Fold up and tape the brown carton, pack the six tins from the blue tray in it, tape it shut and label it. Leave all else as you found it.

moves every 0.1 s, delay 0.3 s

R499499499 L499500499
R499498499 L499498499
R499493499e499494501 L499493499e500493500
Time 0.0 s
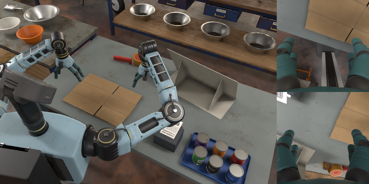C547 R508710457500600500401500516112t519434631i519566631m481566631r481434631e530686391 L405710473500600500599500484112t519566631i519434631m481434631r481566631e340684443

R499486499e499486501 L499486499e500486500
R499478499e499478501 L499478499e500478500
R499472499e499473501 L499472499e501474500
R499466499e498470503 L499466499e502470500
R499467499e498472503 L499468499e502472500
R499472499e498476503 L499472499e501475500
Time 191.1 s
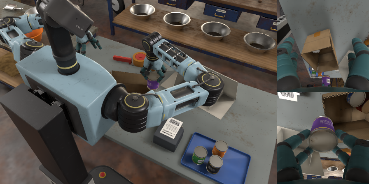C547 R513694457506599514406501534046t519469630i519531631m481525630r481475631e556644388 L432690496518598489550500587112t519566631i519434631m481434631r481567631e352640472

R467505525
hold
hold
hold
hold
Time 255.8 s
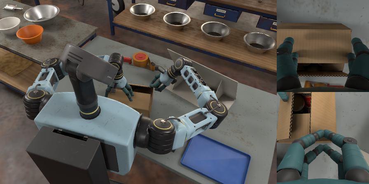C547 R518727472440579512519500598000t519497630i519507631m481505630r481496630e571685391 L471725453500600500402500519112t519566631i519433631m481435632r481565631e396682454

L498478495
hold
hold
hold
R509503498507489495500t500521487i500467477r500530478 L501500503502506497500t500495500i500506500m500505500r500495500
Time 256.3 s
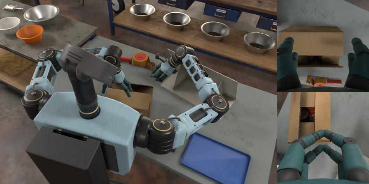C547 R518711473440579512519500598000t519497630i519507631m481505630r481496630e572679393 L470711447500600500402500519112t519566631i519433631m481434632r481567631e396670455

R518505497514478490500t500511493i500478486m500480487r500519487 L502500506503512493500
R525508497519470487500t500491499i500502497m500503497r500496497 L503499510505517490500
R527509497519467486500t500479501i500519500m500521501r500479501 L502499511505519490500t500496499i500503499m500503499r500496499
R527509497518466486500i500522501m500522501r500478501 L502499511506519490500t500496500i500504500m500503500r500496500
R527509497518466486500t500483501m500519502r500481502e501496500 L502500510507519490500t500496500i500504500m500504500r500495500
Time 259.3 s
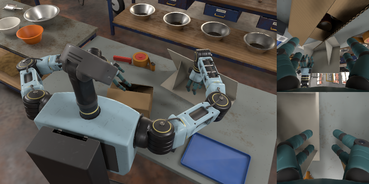C547 R573729469500600500438500422040t519472631i519528631m481528631r481472631e573676392 L477710466553582520465500594095t519556631i519445631m481444631r481555631e372678447

R492497501 B497550543
B496556548
B496555547
B497548541
B498534530
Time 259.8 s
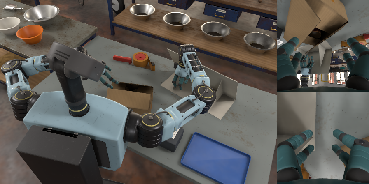C547 R550729482500600500444500417040t519472631i519528631m481528631r481472631e556676405 L454710470551582525457500590095t519556631i519445631m481444631r481555631e350678443

B499518516
B503505506
B511501506
B522502511
B532504517
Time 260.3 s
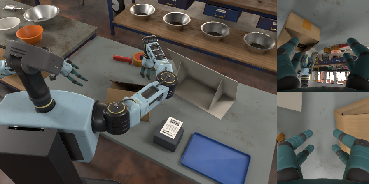C547 R510729497501600500455500411040t519472631i519528631m481528631r481472631e528676421 L417710473548582531446500584095t519556631i519445631m481444631r481555631e320678434

B540506522
B546507526
B551508528
B553508529
B553509530
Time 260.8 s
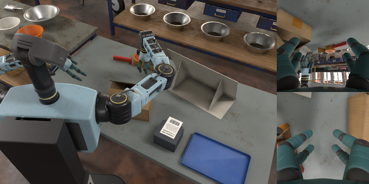C547 R505730513500600500460500409040t519472631i519528631m481528631r481472631e524676439 L412710485546582533442500581095t519556631i519445631m481444631r481555631e316678441

B550508529
B546507526
B539506521
B531505517
B521503512
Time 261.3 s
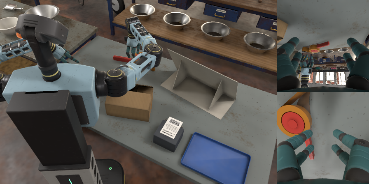C547 R485730548500600500469500405040t519472631i519528631m481528631r481472631e512676476 L397710511543582538434500575095t519556631i519445631m481444631r481555631e305678456

B511501506
hold
hold
hold
hold
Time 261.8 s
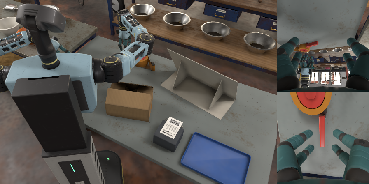C547 R473730566500600500475500403040t519472631i519528631m481528631r481472631e505676495 L387710524541582540430500571095t519556631i519445631m481444631r481555631e299678464

hold
hold
hold
hold
hold
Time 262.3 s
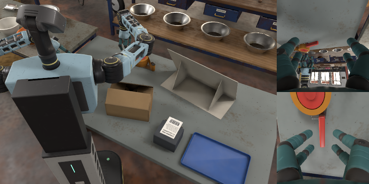C547 R474730565500600500474500403040t519472631i519528631m481528631r481472631e505676495 L387710523541582540430500571095t519556631i519445631m481444631r481555631e299678464

hold
R497521501
R495543502
R495561502500499500500
R496563502
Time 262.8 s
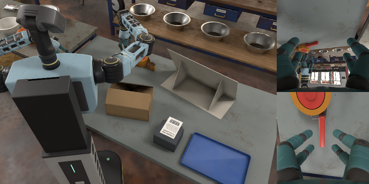C547 R474729565500600500474500403040t519472631i519528631m481528631r481472631e505676495 L387710523541582540430500571095t519556631i519445631m481444631r481555631e299678464

R498555500
R499543499
R499525498
hold
R500502499
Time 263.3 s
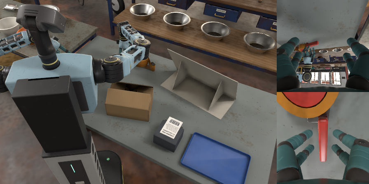C547 R472752567500600499475499403040t519472631i519528631m481528631r481472631e500685496 L387710523541582540430500571095t519556631i519445631m481444631r481555631e299678464

hold
hold
Rt500504500i500495500m500495500r500505500
hold
Rt500504500
Rt500504500i500496500m500495500r500504500
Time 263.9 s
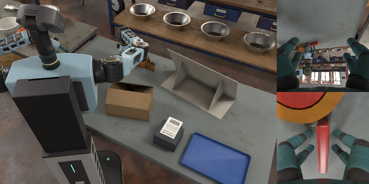C547 R472758567500600500475500403040t519472631i519528631m481528631r481472631e498687496 L387710523541582540430500571095t519556631i519445631m481444631r481555631e299678464

Rt500504500i500496500m500495500r500504500
Rt500504500i500496500r500504500
Rt500504500i500496500m500495500r500504500
Rt500504500i500496500m500496500r500504500
Rt500504500i500496500m500498500r500504500
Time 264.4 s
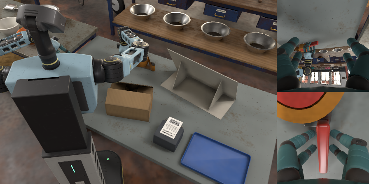C547 R472758567500600500475500403028t519478631i519522631m481521631r481478631e498687496 L387710523541582540430500571095t519556631i519445631m481444631r481555631e299678464

Rt500504500i500496500m500501500r500504500
Rt500504499i500493498m500492498r500507498
Rt500512495i500480491m500478491r500520491
Rt500520490i500468482m500466482r500531483
Rt500522489i500466480m500465479r500533480
hold
Rm500466480r500532481
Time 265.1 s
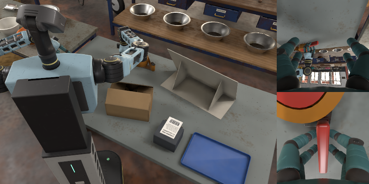C547 R472758567500600500475500403017t519484630i519517631m481517631r481484631e498687496 L387710523541582540430500571095t519556631i519445631m481444631r481555631e299678464

Rt500520490
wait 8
R499496499
R499493499
R499487499
R500480498
R500472498
R500467498501501499500e506485501
R498465500507506497500
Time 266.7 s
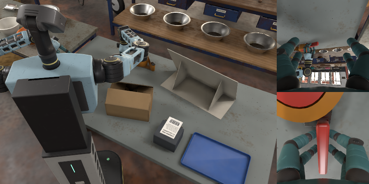C547 R472756567499600500475500403016t519484630i519516630m481516631r481484630e499687496 L387710523541582540430500571095t519556631i519445631m481444631r481555631e299678464

R496467501514513495500
R494469502520517495500
R493470502522518495500
R492470502523517497500
R492470503523517498500
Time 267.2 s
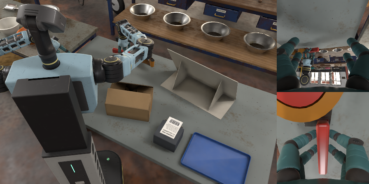C547 R471743567502599510467510406016t519484630i519516630m481516631r481484630e504682494 L387710523541582540430500571095t519556631i519445631m481444631r481555631e299678464

R492470503524516500500
R493470503525515502500
R493469503525514504500
R493469503525513505500
R492468503525511506500
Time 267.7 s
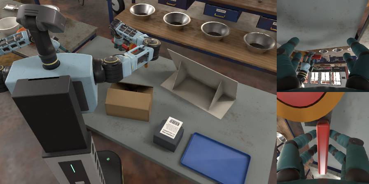C547 R469731570511590543445541427016t519485630i519516630m481516630r481484630e513679489 L387710523541582540430500571095t519556631i519445631m481444631r481555631e299678464

R493468503526510507500
R493467504526508509500
R493466504526506511500
R493466504525503512500
R492465504525501513500
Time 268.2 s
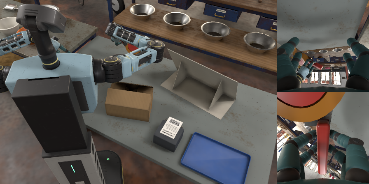C547 R466717573513568572429557459016t519485630i519516630m481515630r481484630e517679484 L387710523541582540430500571095t519556631i519445631m481444631r481555631e299678464

R492464505524499514500e508499491
R492462506523497515500
R493461506522494516500
R493460506521491517500
R493459506519488518500
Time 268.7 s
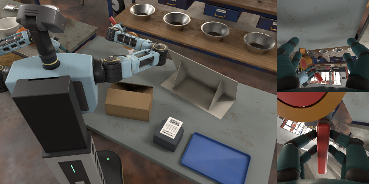C547 R462702576504539592416551482016t519485630i519516630m481515630r481484630e521680480 L387710523541582540430500571095t519556631i519445631m481444631r481555631e299678464

R492458507516485518500
R492456508513483518500
R492455508510480518500
R493453509507478517500
R493453509503477516500
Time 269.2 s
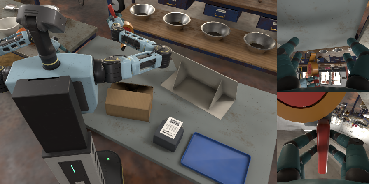C547 R459684580482510598407531480015t519485630i519516630m481515630r481484630e525679475 L387710523541582540430500571095t519556631i519445631m481444631r481555631e299678464

R493455508499478513500
R492458507497479511500
R491460506495481509500
R494463505494483508500
R498466505493486506500e488436505
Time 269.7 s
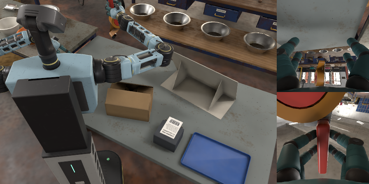C547 R454665584451497587413509452015t519485630i519516630m481515630r481484630e526676474 L387710523541582540430500571095t519556631i519445631m481444631r481555631e299678464

R501468505493488504500e484443505
R501475504494491502500e484458505
Re489475504
hold
hold
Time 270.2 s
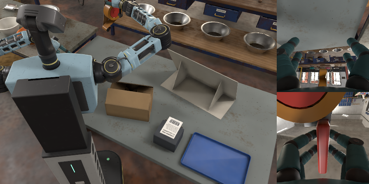C547 R451652586432498574427495432016t519485630i519516630m481515630r481484630e523653476 L387710523541582540430500571095t519556631i519445631m481444631r481555631e299678464

R499497498500500499500
hold
hold
hold
B499501497
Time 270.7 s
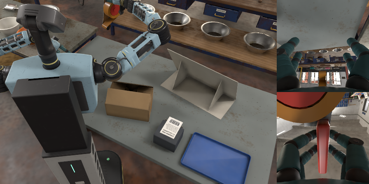C547 R452649587430500572428493430016t519485630i519516630m481515630r481484630e521647477 L387710523541582540430500571095t519556631i519445631m481444631r481555631e299678464

B497502490
B495505480
B492507469
B489510459
B487512450
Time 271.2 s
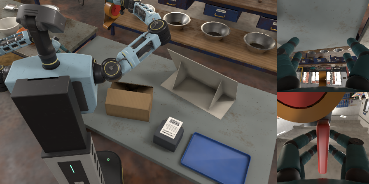C547 R454649586432500573427493432016t519485630i519516630m481515630r481484630e521646475 L389710523541582539431500573095t519556631i519445631m481444631r481555631e299678465

R499498497 B485514442
B483516434
B482518428
B481519423
B480520419
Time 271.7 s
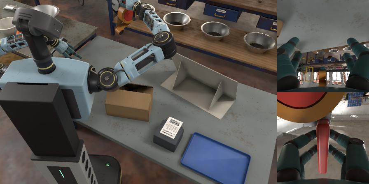C547 R478649569445500583417493445016t519485630i519516630m481515630r481484630e525646451 L403710519547582532445500583095t519556631i519445631m481444631r481555631e304678476

B479520416
B479521415
B479521416
B479521417
B480519420
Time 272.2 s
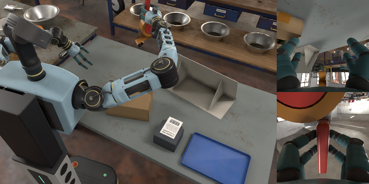C547 R511649533471500596405493471016t519485630i519516630m481515630r481484630e522646408 L424710506554582517471500596095t519556631i519445631m481444631r481555631e317678493

B481518424
B483517430
B484516437
B486514445
B488511453
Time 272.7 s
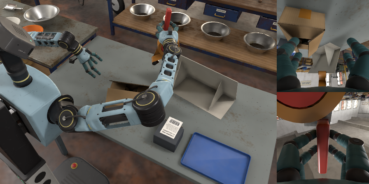C547 R532649489499500600400493499016t519485630i519516630m481515630r481484630e507646366 L441710488557582501499500600095t519556631i519445631m481444631r481555631e335678506

B490509462
B493506472
B496504483
hold
hold
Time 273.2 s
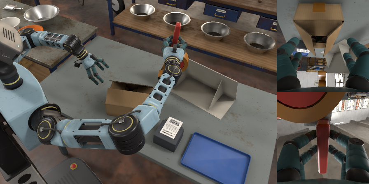C547 R538649461517500599402493517016t519485630i519516630m481515630r481484630e490646342 L448710475556582491516500599095t519556631i519445631m481444631r481555631e348678512

hold
hold
hold
R498517497500499500500
R499537496500498500500
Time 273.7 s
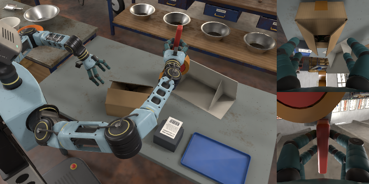C547 R538650458519500598402493519016t519485630i519516630m481515630r481484630e487646338 L449710474556582490518500598095t519556631i519445631m481444631r481555631e350678512

R500553494
R500556493
R499556492500501500500
R498552493
R497536495500501499500
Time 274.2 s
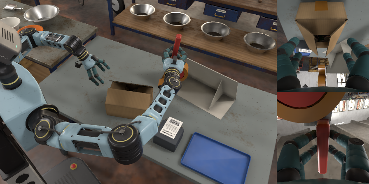C547 R538662457517500599402493517016t519485630i519516630m481515630r481484630e489653337 L449710474556582490518500598095t519556631i519445631m481444631r481555631e350678512

R498518498
hold
hold
hold
hold
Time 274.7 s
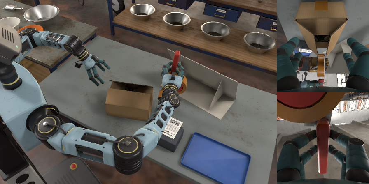C547 R539679455518500598402493518016t519485630i519516630m481515630r481484630e490665335 L449710474556582490518500598095t519556631i519445631m481444631r481555631e350678512

hold
R498497500i501467480m501467481r501533480
hold
hold
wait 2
R497498500
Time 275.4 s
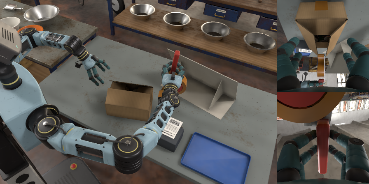C547 R539679455518500598402493518015t519485630i519516630m481516630r481484630e490665335 L449710474556582490518500598095t519556631i519445631m481444631r481555631e350678512

Re501510499
Re500517499 Le500501500
Re500521499 Le500501500
Re499519500
Re499517500
R499498499e499517501
Re499514501
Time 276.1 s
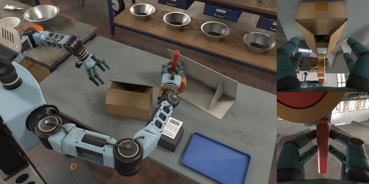C547 R538679455518500598402493518015t519485630i519516630m481516630r481484630e490669335 L449710474556582490518500598095t519556631i519445631m481444631r481555631e350678512

hold
hold
hold
hold
R497512500 L513512495499500495500
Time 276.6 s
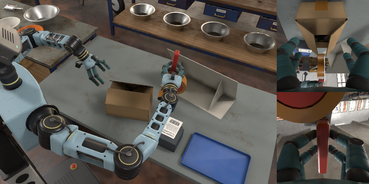C547 R538679455518500598402493518015t519485630i519516630m481516630r481484630e489675334 L449710474556582490518500598095t519556631i519445631m481444631r481555631e350678512

R495526501500501499500 L527524490498501490500
R494538501 L532536488497501488500
R494540502 L526539490498501489500
R494539501499501499500 L515540494498500491500
R491536502 L506538497499500492500
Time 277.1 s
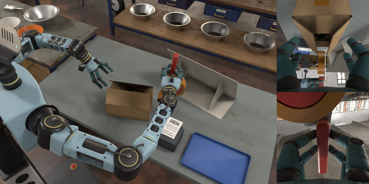C547 R538684455519500598402494519015t519485630i519516630m481516630r481484630e489678334 L455715472561578488519500598095t519556631i519444631m481444631r481555631e352680512

R486526502t499519491i501466480m501467481r501533480 L500533499
R481515504500501501500 L498527500
R481506504501501505500 L498519500t500498501
R484502504502500510500 L499513501
R490500503502500513500 Lt501499501
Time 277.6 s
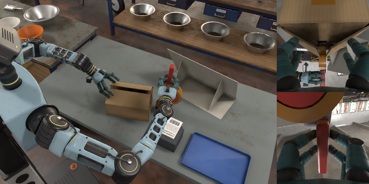C547 R534700456520500598402495520016t519485630i519516630m481516630r481484630e487689335 L461730470569571486520500598098t518557631i519443631m481444631r481555631e353690509

R494498502503499512500t500520491i501468480m501467481r501533480
R497497501502500509500i501470482m501467481r501532481 Lt502499500
R498495500t501523490i501472483m501467481r501532481
R498487500 Lt503500500
R497479501i501474484m501467481r501532481
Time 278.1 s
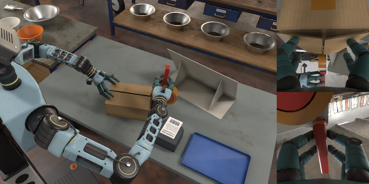C547 R530701457520501598404481520016t518481631i519512629m481516631r481484630e486691334 L461732470570570487519500598096t517556631i519444631m481444631r481555631e353692509

R497474501
R497473501
R498477501
R497483501
hold
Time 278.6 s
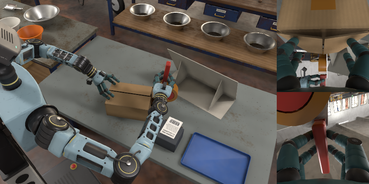C547 R530695457520501598404480520016t518480631i519512629m481516631r481484630e487687334 L461732470570570486520499598096t518556631i519444631m481444631r481555631e353692509

R498495501500500500500 Lt503500501
R498497501499499496500
R498496501498499492500
R496491501497500488500t501525489
R492486502497500487500 Lt502500500
